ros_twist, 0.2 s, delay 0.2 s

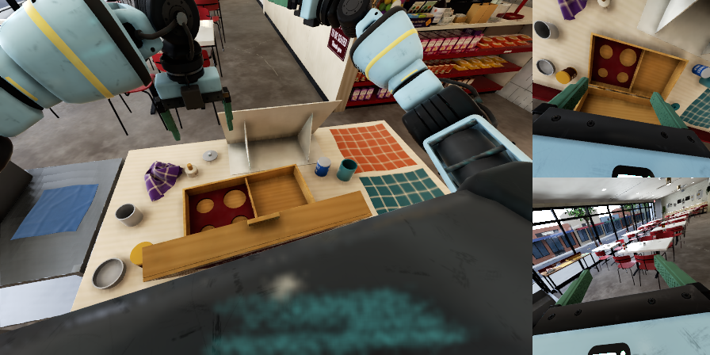R 776 -291 514, 89 46 5, 46 -88 -6, 110. L 499 7 339, 0 0 -100, 0 -100 0, 110. Base. Head -17 52. Camera 107 -22 620, 59 -18 -78, -30 -96 0

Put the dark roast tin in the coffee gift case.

right_twist: {linear: {x: -0.160, y: 0.039, z: -0.168}, angular: {x: -1.15, y: 0.47, z: 0.70}}
right_gripper: {position: 0.110}
left_twist: {linear: {x: 0.000, y: 0.000, z: 0.000}, angular: {x: 0.00, y: 0.00, z: 0.00}}
left_gripper: {position: 0.110}
cmd_vel: {linear: {x: 0.000, y: 0.000}, angular: {z: 0.00}}
head: {pan: 0.00, tilt: 0.00}
